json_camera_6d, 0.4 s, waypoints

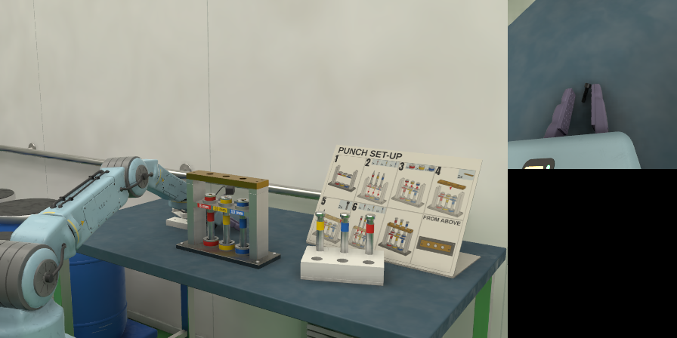R -49 176 1702, 84 50 21, 13 18 -97, 27. Base. Camera 497, 0 -98 -18
{"arm": {"position": [-0.049, 0.176, 1.702], "rotation": [0.528, -0.845, -0.084, 0.135, 0.181, -0.974], "gripper": 0.027}, "base": [0.000, 0.000, 0.000]}

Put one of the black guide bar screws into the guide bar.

{"arm": {"position": [-0.048, 0.177, 1.702], "rotation": [0.529, -0.844, -0.081, 0.135, 0.179, -0.974], "gripper": 0.000}, "base": [-0.001, 0.000, 0.000]}
